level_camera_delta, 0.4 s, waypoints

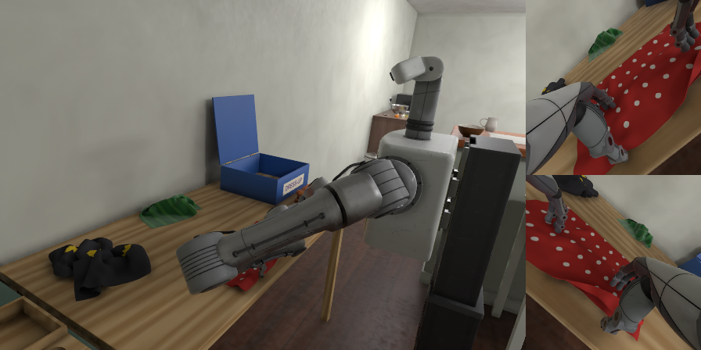R 127 616 1172, 1 100 -1, -93 1 37, 62, tips 12 11 134, 25 89 135, 6 90 135, -11 92 132. L 4 629 986, 0 100 0, 79 0 -61, 86, tips 10 -1 134, 25 -100 135, 7 -107 135, -11 -97 131. Base. Camera 1426, 2 31 95, 100 -7 0

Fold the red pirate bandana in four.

R499485507499500499469t502516500i500482500m500482500r500482500 L500502499499500499498t500500500i500500500m500503501r500500500 B500500500
